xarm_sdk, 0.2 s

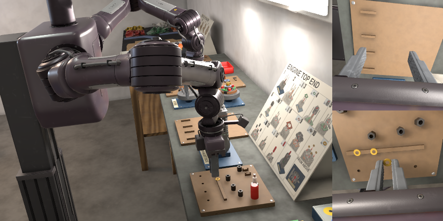R 426 -194 59, 0 0 -100, 1 -100 0, 13. L 454 253 129, 0 0 -100, 100 1 0, 69. Base. Camera 278 -1108 630, 3 93 -38, 99 -8 -11
right.set_servo_cartesian([425.8, -194.2, 58.8, -179.9, -0.1, 0.5])
right.set_gripper_position(100)
left.set_servo_cartesian([453.5, 252.9, 129.1, 179.9, 0.0, 90.7])
left.set_gripper_position(535)
base.move(0.0, 0.0, 0.0)

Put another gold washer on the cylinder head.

right.set_servo_cartesian([435.8, -160.8, 99.0, -180.1, 0.0, 0.6])
right.set_gripper_position(71)
left.set_servo_cartesian([453.7, 253.7, 128.8, 179.9, 0.1, 90.6])
base.move(0.0, 0.2, 0.0)
